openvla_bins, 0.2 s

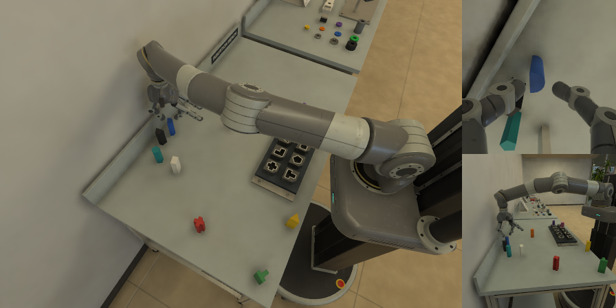R -251 -155 1041, -3 53 85, 100 -5 7, 33, tips 0 -29 176, 30 125 157, 0 27 178, -30 124 157. Base. Camera 927, 3 -52 -85

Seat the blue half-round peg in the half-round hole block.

126 136 138 128 126 126 56 128 128 128 128 128 128 128 128 128 128 128 128 128 128 128
